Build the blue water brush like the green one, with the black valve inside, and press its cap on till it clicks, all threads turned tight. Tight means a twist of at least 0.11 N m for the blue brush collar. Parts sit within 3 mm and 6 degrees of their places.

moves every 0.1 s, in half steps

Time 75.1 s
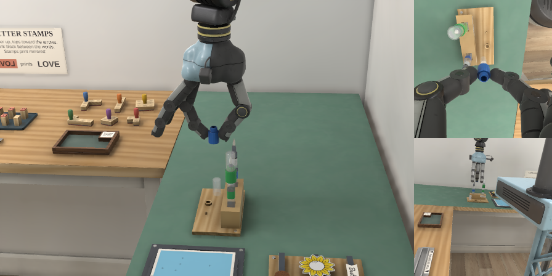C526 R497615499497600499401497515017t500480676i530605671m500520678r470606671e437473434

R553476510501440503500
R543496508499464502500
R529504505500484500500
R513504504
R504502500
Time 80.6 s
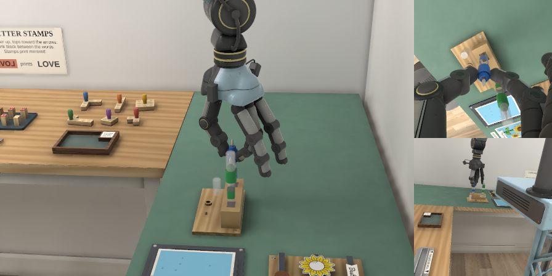C526 R504628501501600500575499433016t500481675i530595676m500520678r470595676e428472486

R499502502498562499500
R500502500500534500500
R500502500500514500500
hold
hold
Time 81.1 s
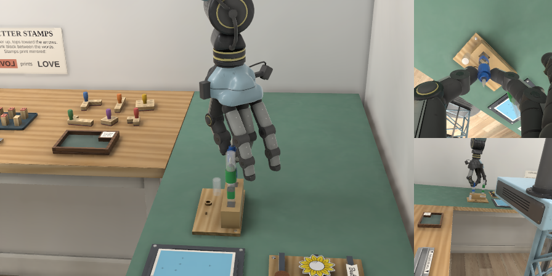C526 R504628501501600499557498418016t500481675i530595676m500520678r470595676e427472491

hold
Rt500504499m500493498
R500500500t500501500m500499500
R500498500t500499500m500501500
hold
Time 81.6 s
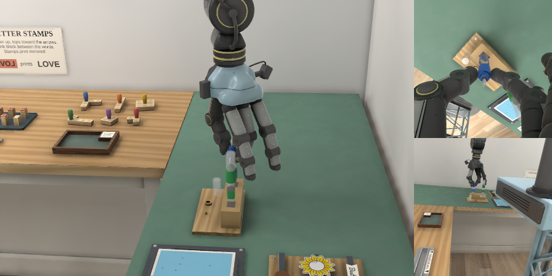C526 R504628502501600499557498418018t500480676i530595676m500521678r470595676e427472491

Rt500499500m500500499
R501498498500494500500t500498500m500501500
R501496498500472500500t500495500m500504500
R501496498500448500500
R501498498502422501500t500496500i500510495m500502500r500510495
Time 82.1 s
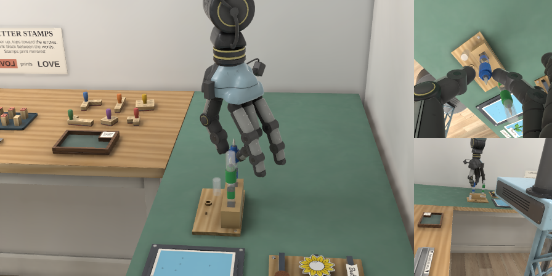C526 R504627501501600499577498436026t500476676i530595676m500525678r470595676e427472488

R501498498501404503500t500497500i500519490r500517491
R501496498499396502500i500523486r500519489
R502496501500394500500i500518487r500515490
R503496499502394501500i500511491r500510492
R504498497502396501500i500508493r500507494
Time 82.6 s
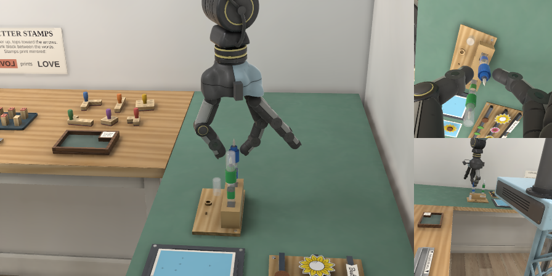C526 R505627501500600500596500528029t500473676i530620661m500525678r470618662e432471474

R502498496500396500500i500505496r500507494
R500498500499396502500i500503497
R500498500499396502500
R503500499500396500500
R501502498500396500500e518512444
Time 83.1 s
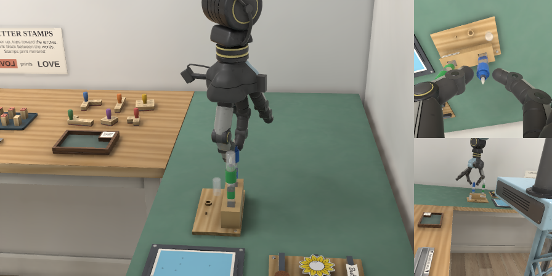C526 R505627501500600500531500595029t500473676i530624657m500525678r470625657e436472461

R498500499500396500500
R500500500500398500500
R500502500500398500500
R500502500500400500500
R500502500500402500500
